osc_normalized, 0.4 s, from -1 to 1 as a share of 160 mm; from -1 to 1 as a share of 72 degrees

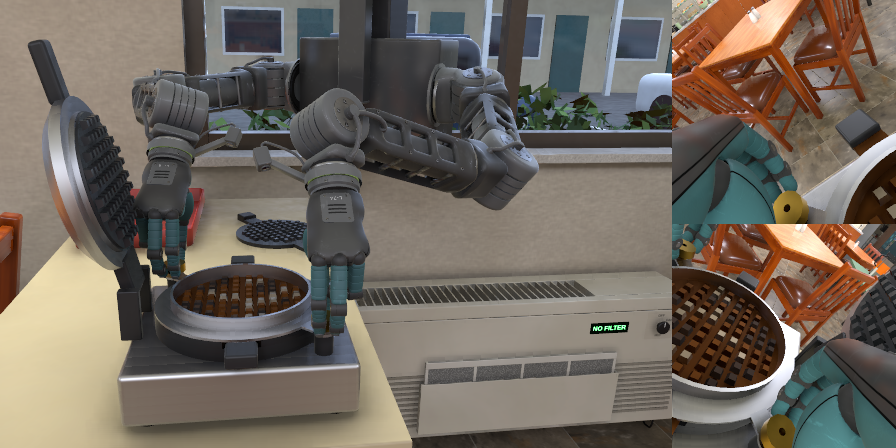R 695 13 965, 1 -1 -100, 91 42 0, 29, tips 15 23 124, 23 68 125, 6 67 125, -10 43 56. L 740 272 965, -1 1 -100, -83 -56 0, 30, tips 15 -24 125, 24 -69 125, 7 -69 125, -10 -43 56. Base. Camera 1285 556 1261, -85 -43 -29, -45 89 2

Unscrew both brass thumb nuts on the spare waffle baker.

[0.000, -0.001, 0.001, 0.006, -0.001, -0.576, 0.40, -0.006, 0.001, 0.000, 0.000, 0.006, 0.000, 0.000, 0.013, 0.000, 0.000, -0.010, 0.030, 0.000, -0.006, 0.007, -0.005, 0.000, -0.571, 0.37, 0.001, -0.007, 0.000, 0.000, 0.000, 0.000, 0.000, 0.000, 0.000, 0.000, 0.016, 0.052, 0.000, 0.000, 0.000]
